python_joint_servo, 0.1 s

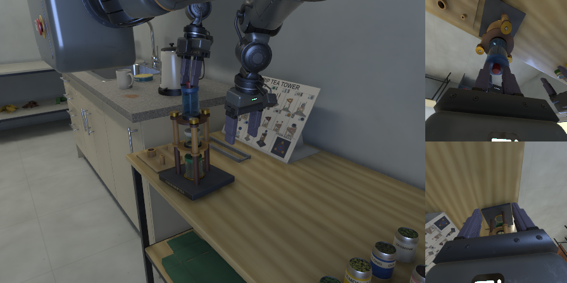R joints 108 70 -124 141 -65 -4 62, 292 -258 1008, -1 17 -98, -100 -8 0, 67. L joints 113 13 -105 122 -61 26 40, 285 -11 1107, -23 -7 -97, 31 -95 0, 29. Torso joints 499. Base. Camera -192 -880 1312, 50 78 -38, 84 -55 -2
right.servo_j([1.888, 1.217, -2.162, 2.453, -1.142, -0.075, 1.084])
right.gripper.move(0.067)
left.servo_j([1.979, 0.223, -1.824, 2.126, -1.065, 0.451, 0.693])
left.gripper.move(0.029)
torso.move(0.499)
base.move(0.000, 0.000, 0.000)

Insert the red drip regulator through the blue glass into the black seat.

left.servo_j([2.020, 0.247, -1.783, 2.134, -1.089, 0.511, 0.698])
